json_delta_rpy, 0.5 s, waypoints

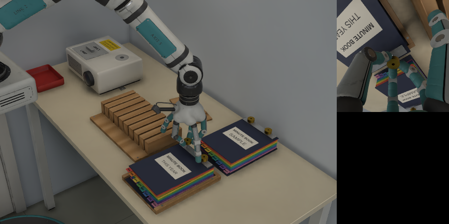R 506 -387 837, 0 0 -100, 100 -8 0, 19, tips 0 -16 145, 89 -29 145, 11 15 145, -10 14 146, -89 -29 145. Base. Camera -312 -1234 1756, 54 62 -57, 76 -65 1

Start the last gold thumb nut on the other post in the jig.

{"arm": {"position": {"x": 0.3, "y": -0.2, "z": -10.4}, "rotation": {"roll": 0.5, "pitch": 0.1, "yaw": 0.0}, "grip": 0.03, "thumb": {"thumb_x": 0.0, "thumb_y": 11.2, "thumb_z": -6.2}, "index": {"index_x": -0.1, "index_y": 0.1, "index_z": 0.1}, "middle": {"middle_x": -7.0, "middle_y": -8.9, "middle_z": -5.9}, "ring": {"ring_x": 7.1, "ring_y": -9.0, "ring_z": -6.0}, "little": {"little_x": 0.4, "little_y": 0.0, "little_z": 0.2}}, "base": {"forward": -0.1, "left": 0.1, "turn_left": 0.0}}
